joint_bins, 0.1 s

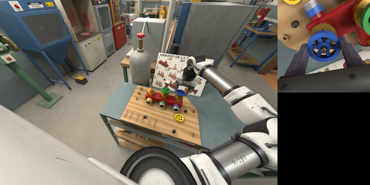R joints 55 96 -83 97 -83 96 -126, 757 -57 146, -1 0 -100, 19 98 -1, 56. Torso joints 627. Base. Camera 244 32 599, 63 28 -72, 40 -92 0

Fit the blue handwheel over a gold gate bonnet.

128 128 128 128 128 128 128 154 128 128 128 128
